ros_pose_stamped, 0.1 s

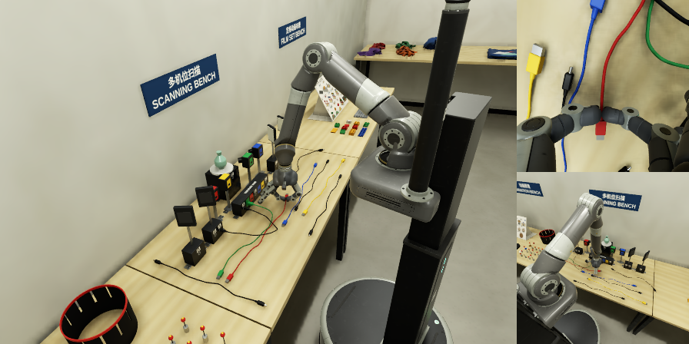R 513 71 26, 2 1 -100, 85 53 2, 0, tips 0 -14 158, 30 117 163, 0 9 160, -30 117 163. Base. Camera -272 1027 956, 60 -60 -52, -74 -67 -8
pose: {position: {x: 0.5131, y: 0.0711, z: 0.0260}, orientation: {x: 0.487, y: 0.873, z: 0.009, w: 0.007}}
gripper: {position: 0.0000}
thumb: {thumb_x: 0.0000, thumb_y: -0.0140, thumb_z: 0.1578}
index: {index_x: 0.0303, index_y: 0.1168, index_z: 0.1632}
middle: {middle_x: 0.0000, middle_y: 0.0088, middle_z: 0.1604}
ring: {ring_x: -0.0303, ring_y: 0.1168, ring_z: 0.1631}
base: {forward: 0.0000, left: 0.0000, turn_left: 0.000}

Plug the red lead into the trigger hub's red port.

pose: {position: {x: 0.5053, y: 0.0779, z: 0.0515}, orientation: {x: 0.406, y: 0.914, z: 0.012, w: 0.010}}
thumb: {thumb_x: 0.0000, thumb_y: -0.0119, thumb_z: 0.1561}
index: {index_x: 0.0303, index_y: 0.1169, index_z: 0.1629}
middle: {middle_x: 0.0000, middle_y: 0.0041, middle_z: 0.1576}
ring: {ring_x: -0.0303, ring_y: 0.1170, ring_z: 0.1628}
base: {forward: 0.0001, left: 0.0000, turn_left: 0.000}
